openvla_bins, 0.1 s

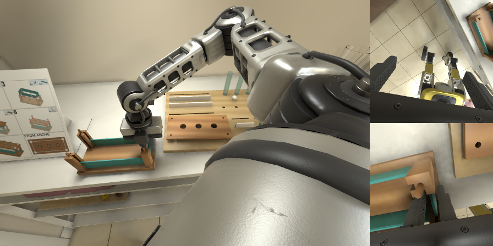R -124 81 499, 0 68 73, 100 -6 6, 20. L -358 49 62, 0 67 75, 65 -56 51, 110. Base. Head -49 48. Camera 1333, 0 -67 -74

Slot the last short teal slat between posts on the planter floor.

135 117 119 130 123 123 46 128 128 128 128 128 128 255 128 128 128 128 128
